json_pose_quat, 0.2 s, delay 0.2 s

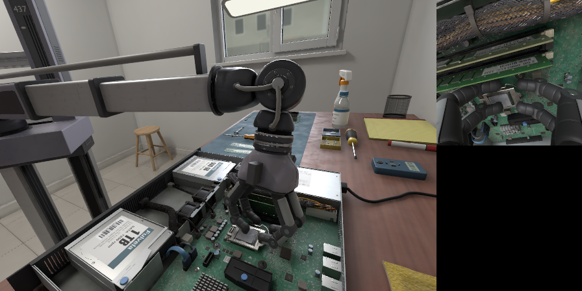R 661 679 773, 14 -24 -96, 86 51 0, 18, tips 18 -17 131, 18 17 131, -18 17 131, -18 -17 131. Camera 894 562 1048, -90 23 -37, 28 96 -9
{"arm": {"position": [0.661, 0.679, 0.773], "rotation": [0.122, 0.489, 0.861, -0.068], "gripper": 0.018, "thumb": [0.018, -0.017, 0.131], "index": [0.018, 0.017, 0.131], "middle": [-0.018, 0.017, 0.131], "ring": [-0.018, -0.017, 0.131]}}

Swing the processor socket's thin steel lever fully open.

{"arm": {"rotation": [0.123, 0.489, 0.861, -0.068], "gripper": 0.010, "thumb": [0.018, -0.012, 0.131], "index": [0.018, 0.015, 0.130], "middle": [-0.018, 0.009, 0.131], "ring": [-0.018, -0.009, 0.131]}}
